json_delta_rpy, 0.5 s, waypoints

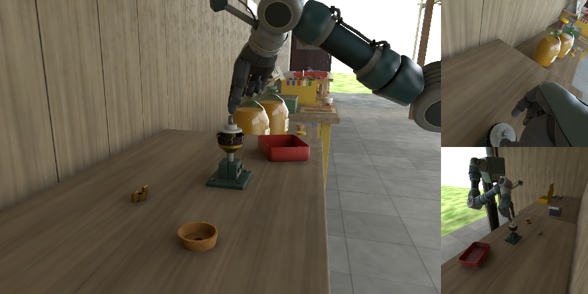R 591 -224 165, 27 14 -95, 49 -87 1, 22, tips 15 21 124, 15 72 125, 6 44 74, -10 40 66, -21 39 59. Camera 275 410 269, 46 -85 -26, -88 -48 1

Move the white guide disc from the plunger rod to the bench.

{"arm": {"position": {"x": -0.2, "y": 1.1, "z": -37.3}, "rotation": {"roll": -0.1, "pitch": 0.0, "yaw": 0.2}, "thumb": {"thumb_x": 0.1, "thumb_y": 0.4, "thumb_z": 0.2}, "index": {"index_x": -0.2, "index_y": 0.1, "index_z": 0.1}, "middle": {"middle_x": -0.1, "middle_y": 0.1, "middle_z": 0.2}, "ring": {"ring_x": -0.1, "ring_y": 0.8, "ring_z": -0.5}, "little": {"little_x": 0.2, "little_y": 0.0, "little_z": 0.0}}}
